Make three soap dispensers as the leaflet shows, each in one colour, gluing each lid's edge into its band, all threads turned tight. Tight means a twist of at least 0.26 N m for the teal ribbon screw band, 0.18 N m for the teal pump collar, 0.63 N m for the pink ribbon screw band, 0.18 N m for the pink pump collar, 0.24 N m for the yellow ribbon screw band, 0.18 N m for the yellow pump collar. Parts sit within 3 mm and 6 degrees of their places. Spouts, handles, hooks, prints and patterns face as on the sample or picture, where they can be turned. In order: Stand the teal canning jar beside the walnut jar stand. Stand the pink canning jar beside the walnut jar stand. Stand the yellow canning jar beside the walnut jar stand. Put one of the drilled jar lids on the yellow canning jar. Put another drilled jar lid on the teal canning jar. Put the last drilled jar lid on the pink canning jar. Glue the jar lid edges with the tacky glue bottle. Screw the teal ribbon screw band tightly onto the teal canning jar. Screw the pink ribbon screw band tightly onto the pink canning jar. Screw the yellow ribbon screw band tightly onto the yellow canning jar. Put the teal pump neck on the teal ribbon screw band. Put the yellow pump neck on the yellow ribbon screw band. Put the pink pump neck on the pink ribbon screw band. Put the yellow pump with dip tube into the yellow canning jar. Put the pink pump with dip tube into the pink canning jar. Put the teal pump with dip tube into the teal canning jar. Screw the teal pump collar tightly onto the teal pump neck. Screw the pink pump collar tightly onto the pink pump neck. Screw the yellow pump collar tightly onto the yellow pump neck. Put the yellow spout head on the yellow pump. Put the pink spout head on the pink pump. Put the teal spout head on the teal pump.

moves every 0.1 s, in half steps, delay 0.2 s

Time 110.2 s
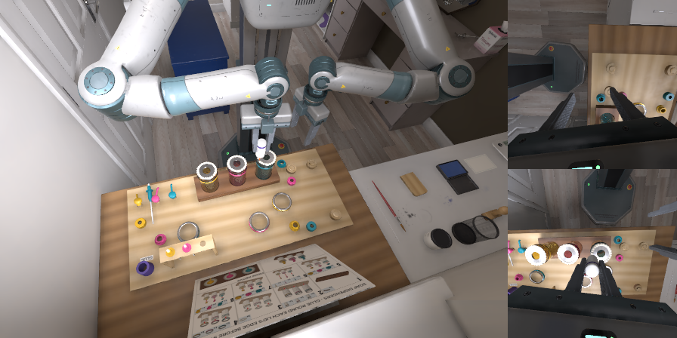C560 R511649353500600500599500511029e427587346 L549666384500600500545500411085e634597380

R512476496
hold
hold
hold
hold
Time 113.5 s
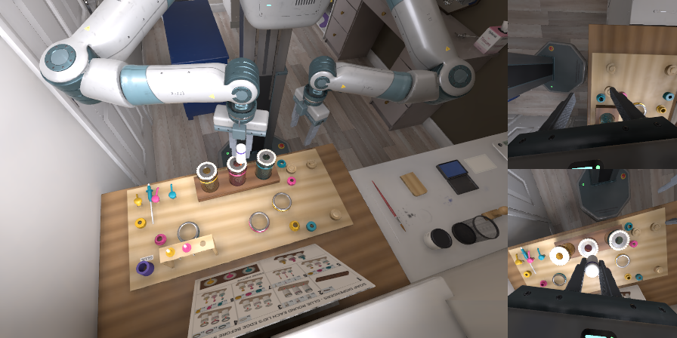C560 R493644343500600501599500485029e409580353 L549666384500600500545500411085e634597380

R387496407500552500500
R387498407500552502500
R389502407498552502500
R391508405498552502500
R395516401498554500500
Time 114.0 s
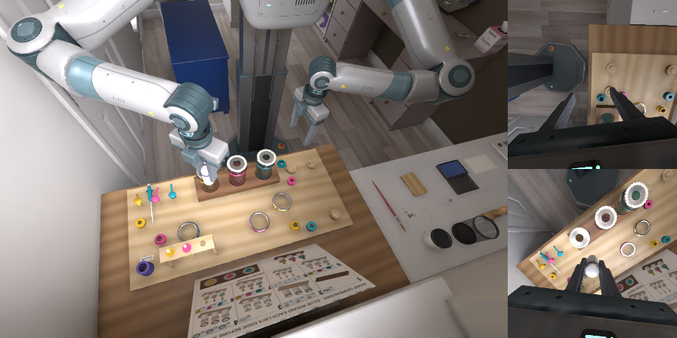C560 R470644324501600501587500451029e394575363 L549666384500600500545500411085e634597380

R399522399498554500500
R405534397498554502500
R411542394498554502500
R417552394498552502500
R421556392498552502500e545520465
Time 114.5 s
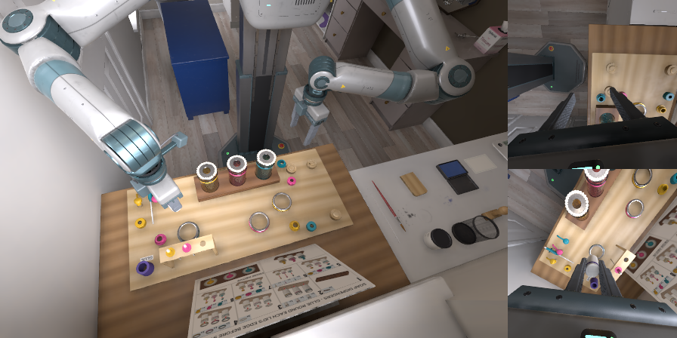C560 R448648304501600501563500423029e391574366 L549666384500600500545500411085e634597380

R421560394498552502500
R425558394498552502500
R431552402498548502500
R442546416496542502500
R460540441496528502500
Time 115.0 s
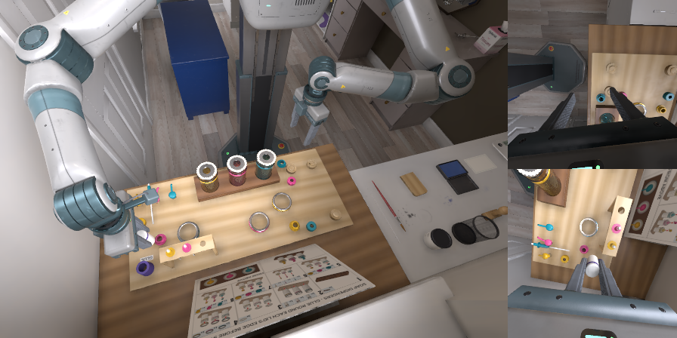C560 R432659282501600501531501405029e399578360 L549666384500600500545500411085e634597380

R477538467496518502500
R492540486
R498546496
R502550500
R502552502
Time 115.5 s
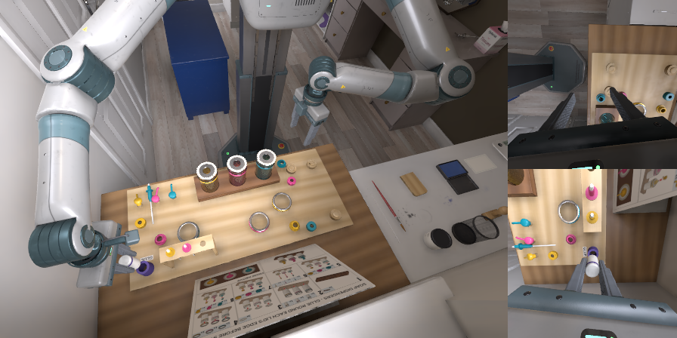C560 R423668270501600500511500401029e410582353 L549666384500600500545500411085e634597380

R504548504
R504542504
R502532504
R502524504
hold
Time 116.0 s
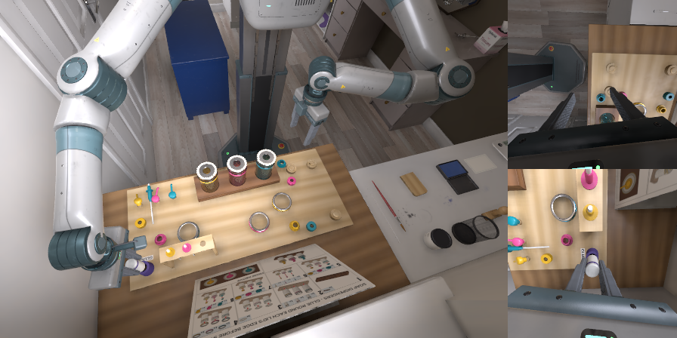C560 R423679269500600500511500401029e415587352 L549666384500600500545500411085e634597380

hold
hold
hold
R500500504500500500517 L496502498496498504497
R500498504 L488506492490496510500
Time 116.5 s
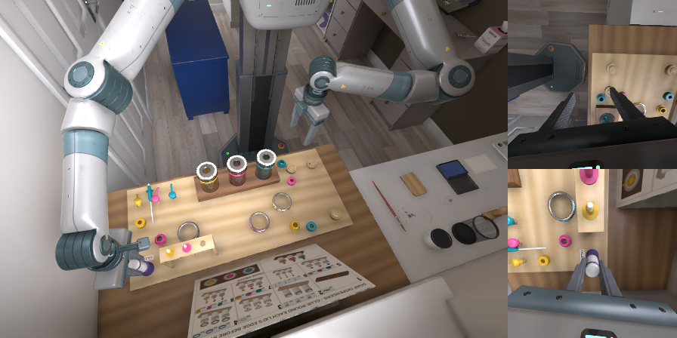C560 R423682269500600500511500401029e417589351 L549666384500600500545500411085e634597380

R500488504 L476512483481490521500
R504468504 L463518473471486531500
R506436506500494500500 L455524467463482539500
R512408514500488500500e460454505 L449526461459480545500
R525390527500468500500 L445526460457478549500
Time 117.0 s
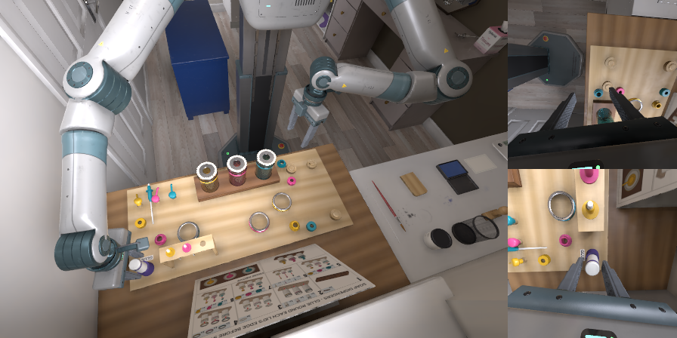C560 R423681269500600500511500401046e416588352 L546668381492599492549497413082e636601384

R539386545500448500500 L443524458457480553500e541572601
R560402564500430500500 L445524460458480555500e537574611
R574424582502422500500 L445522460460482555500
R587460594502416500500 L447520461460482557500
R591496596502414500500 L447520461462484557500
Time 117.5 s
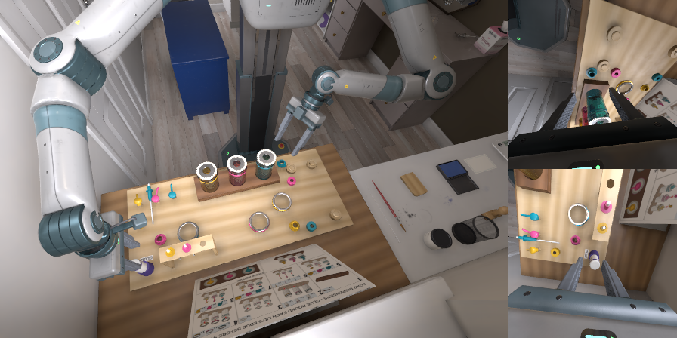C560 R428662275500600499534499406046e404579356 L535674372464586463562492422082e643614401

R580542586502414500500 L449524459467488549500
R568578572502414500500 L447530457475492537500
R552608555502416500500 L449536453485496522500
R541624541502420498500 L451538453e450534497
R531622533502426498500 L461536457e453520481
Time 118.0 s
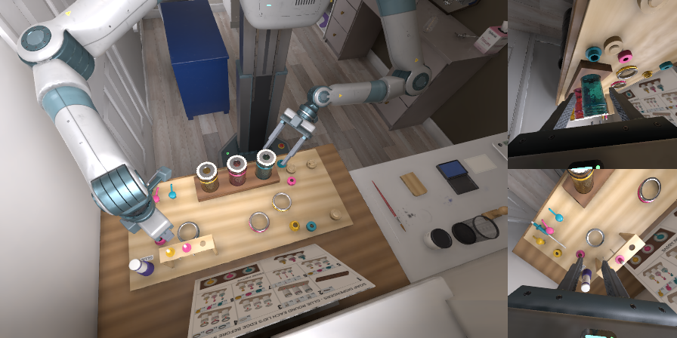C560 R444662291499600499580500440046e398579361 L524678364444558441572499430082e644629423

R527608527500436498500 L469526467e461514477
R521580523498450500500 L481516481e476508485
R516556518498466500500 Le486504490
R508528510
R504512506500492500500
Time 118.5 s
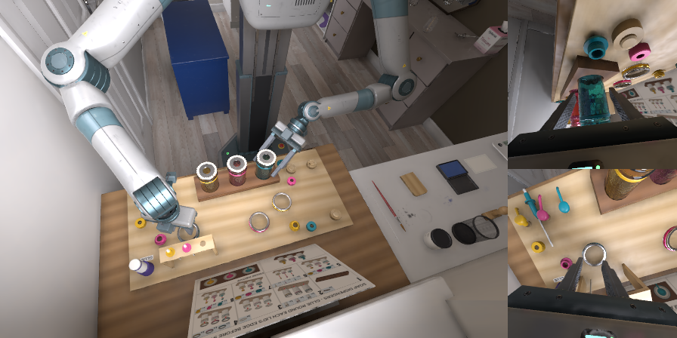C560 R450685298500600501599500486046e402589362 L516685356442553439572500431082e635635422

R502502504
hold
hold
hold
R502498502500500500540 L502498502
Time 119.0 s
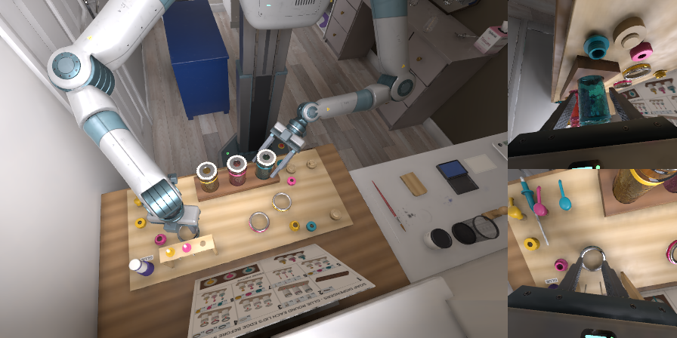C560 R451689299500600500600500494046e403590362 L515685355442553439572500431082e635635422

R502498502500500500540
R502498502500500500534
hold
R502502502
R502514502
R502528502
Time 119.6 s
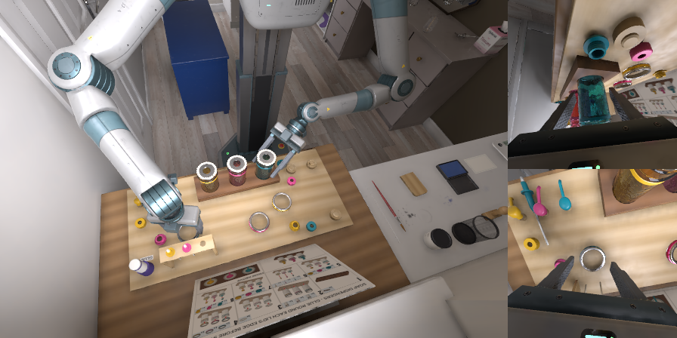C560 R451689299500600500600500494088e403590362 L515685355442553439572500431082e635635421

R502542502
R502546502
R502540504
R502528504
hold
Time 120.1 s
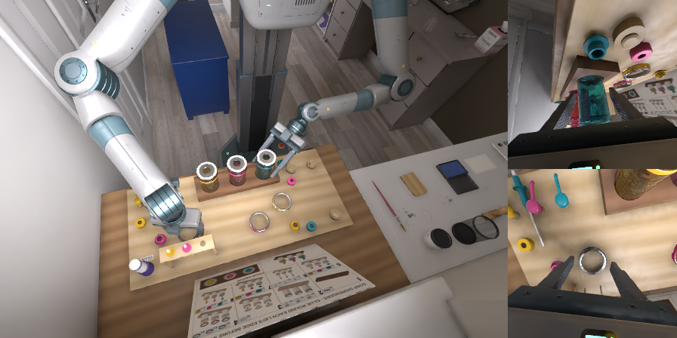C560 R451695299500600501600500494088e406593362 L515685355442553439572500431082e635635421

hold
hold
hold
R500498502498500500460
R500498502500500500460
R500498502500500500460
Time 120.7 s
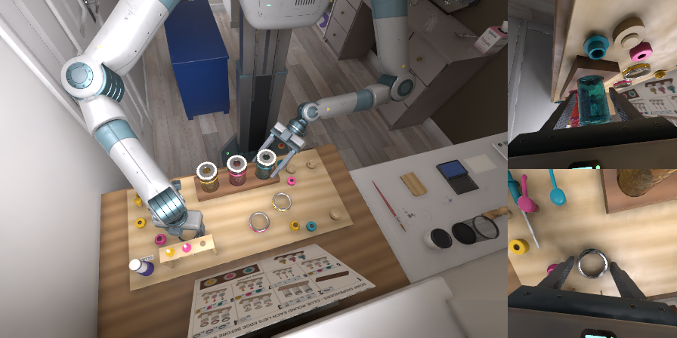C560 R452699299500600500600500494088e407595362 L515685355442553439572500431082e635635421

R502496502500500500490
R502496502500500500490
R502496502500500500490
R502490502
R504478504500498500500
R514460516498492500500
